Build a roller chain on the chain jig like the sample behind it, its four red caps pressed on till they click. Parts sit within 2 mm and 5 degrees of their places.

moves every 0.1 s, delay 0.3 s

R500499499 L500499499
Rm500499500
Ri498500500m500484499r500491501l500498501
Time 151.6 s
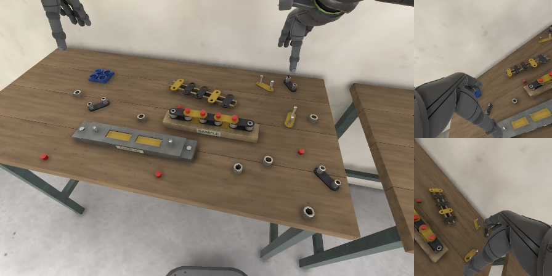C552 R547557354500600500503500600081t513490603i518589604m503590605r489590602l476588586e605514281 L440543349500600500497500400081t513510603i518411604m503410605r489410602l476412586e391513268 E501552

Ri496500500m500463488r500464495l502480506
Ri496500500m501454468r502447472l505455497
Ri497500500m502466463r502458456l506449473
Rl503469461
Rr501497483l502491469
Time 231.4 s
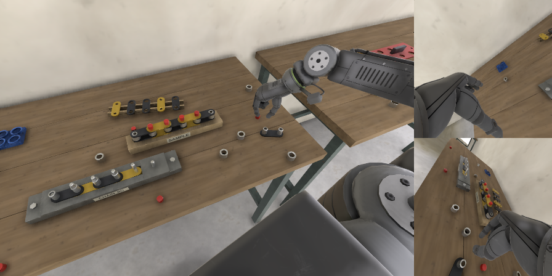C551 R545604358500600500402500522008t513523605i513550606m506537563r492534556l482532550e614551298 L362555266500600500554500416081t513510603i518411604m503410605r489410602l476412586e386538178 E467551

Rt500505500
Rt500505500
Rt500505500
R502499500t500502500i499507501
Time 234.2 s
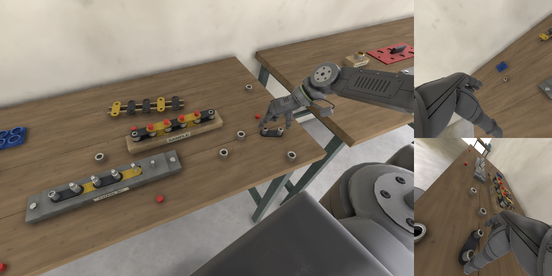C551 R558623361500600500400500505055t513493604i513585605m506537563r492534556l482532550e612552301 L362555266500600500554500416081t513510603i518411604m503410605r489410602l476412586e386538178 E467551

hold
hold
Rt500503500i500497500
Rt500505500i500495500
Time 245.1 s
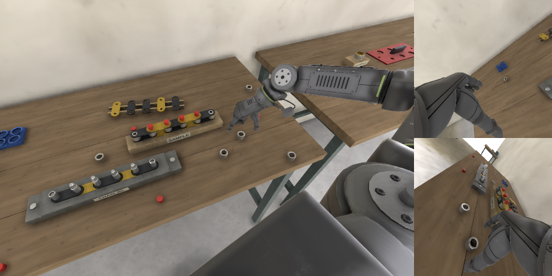C551 R532620357500600500400500494053t513495604i513584605m506536562r492534556l482532550e605553312 L362555266500600500554500416081t513510603i518411604m503410605r489410602l476412586e387538177 E467551

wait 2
R500508499t500507500i500494500
R500515499500501500500t500513500i500488500
R500519499t500513500i500488500
R501516499t499512500i500488500
R501510499t500504500i500496500
Rt501513499i501487499m500500499r500500498l500501498
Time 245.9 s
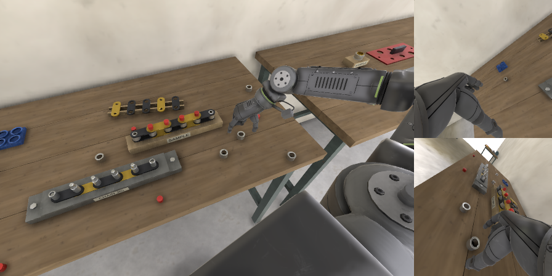C551 R531623357500600500400500495039t513504604i513575605m506536562r492534556l482532550e604554313 L362555266500600500554500416081t513510603i518411604m503410605r489410602l476412586e387538178 E467551

Rt500503500i500497500m500500501r500499500l500501500
Rt500499500m500500501
Rt499498500r500500501l500500501
Rt500502500i500497500
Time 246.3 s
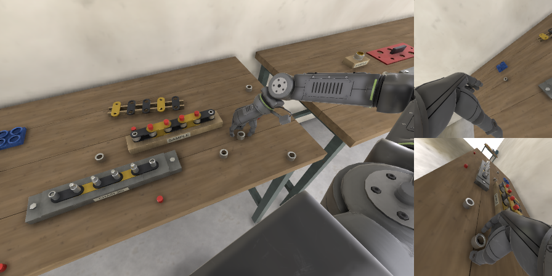C551 R532627357500600500400500495025t513513604i513565605m506536562r492534555l482533550e604554314 L362555266500600500554500416081t513510603i518411604m503410605r489410602l476412586e387538177 E467551

Rt500505500i500495500
Rt500505500i500495500
Rt500504500i500495500
Rt500504500i500495500
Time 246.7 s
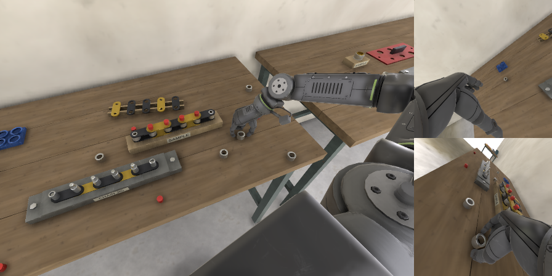C551 R532627357500600500400500495021t513515604i513562605m506536563r492534556l482533550e604554314 L362555266500600500554500416081t513510603i518411604m503410605r489410602l476412586e387538177 E467551

Ri500495500
Rt500504500i500495500
Rt500501500i500497499
Rt500506499i501494498m500500498r500500498l501500499
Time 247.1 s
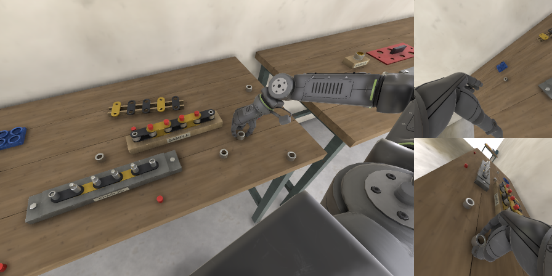C551 R532627357500600500400500495013t513520604i513556606m506536563r492534556l482533550e604554314 L362555266500600500554500416081t513510603i518411604m503410605r489410602l476412586e387538177 E467551

Rt500508498i501493498m500500497l501500498
R500498499t500509498i501492498r500500497
R498493499m500500497l500500498
R495485497m500500497r500500498l500500498
